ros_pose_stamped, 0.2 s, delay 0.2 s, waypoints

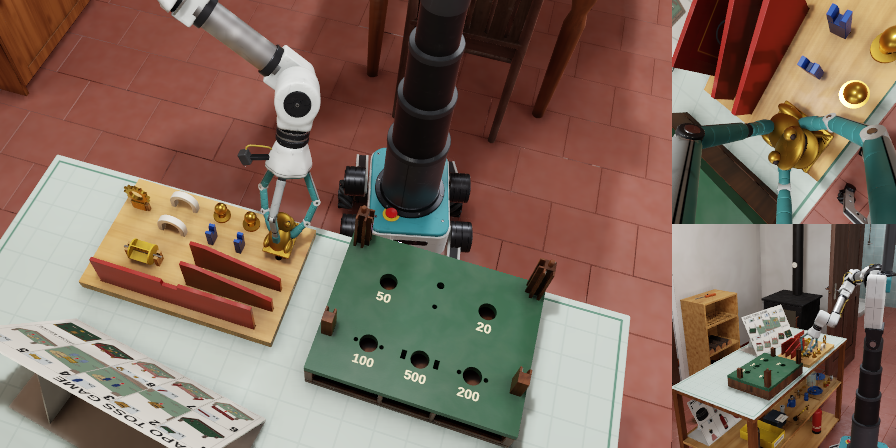R 455 -299 87, 41 -10 -91, -88 22 -42, 32, tips 0 -19 197, 21 13 199, -20 12 199. Base. Camera 1139 -167 1241, -53 -2 -85, -7 100 2
pose: {position: {x: 0.4548, y: -0.2988, z: 0.0868}, orientation: {x: -0.602, y: 0.769, z: -0.169, w: 0.134}}
gripper: {position: 0.0319}
thumb: {thumb_x: 0.0000, thumb_y: -0.0190, thumb_z: 0.1969}
index: {index_x: 0.0208, index_y: 0.0128, index_z: 0.1988}
middle: {middle_x: -0.0202, middle_y: 0.0122, middle_z: 0.1988}
base: {forward: 0.0000, left: 0.0000, turn_left: 0.000}

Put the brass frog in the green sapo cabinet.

pose: {position: {x: 0.4573, y: -0.2933, z: 0.1353}, orientation: {x: -0.513, y: 0.833, z: -0.180, w: 0.108}}
gripper: {position: 0.0170}
thumb: {thumb_x: 0.0000, thumb_y: -0.0016, thumb_z: 0.1915}
index: {index_x: -0.0121, index_y: -0.0042, index_z: 0.1848}
middle: {middle_x: 0.0139, middle_y: -0.0017, middle_z: 0.1848}
base: {forward: 0.0000, left: -0.0003, turn_left: 0.000}
